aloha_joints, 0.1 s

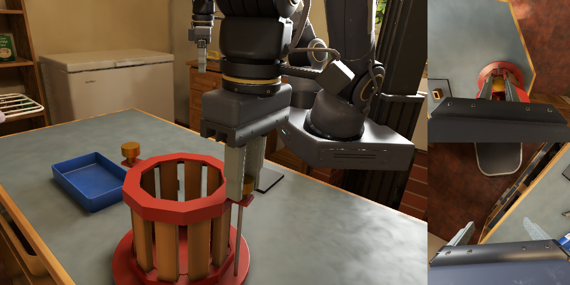R joints -27 31 4 90 -21 71 40, 444 -37 1022, 0 0 -100, 0 100 0, 110. L joints 31 28 -30 65 3 73 -97, 363 630 986, 0 0 -100, 65 76 0, 26. Torso joints 496. Base. Camera 402 954 1180, 0 -92 -40, -100 -1 3
[0.538, 0.485, -0.526, 1.139, 0.045, 1.277, -1.685, 0.24, -0.471, 0.539, 0.077, 1.567, -0.358, 1.245, 0.693, 1.00, 0.496, 0.000, 0.000, 0.000]

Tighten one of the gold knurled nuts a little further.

[0.540, 0.482, -0.519, 1.143, 0.039, 1.276, -1.717, 0.14, -0.471, 0.539, 0.077, 1.567, -0.358, 1.245, 0.693, 1.00, 0.496, 0.000, 0.000, 0.000]
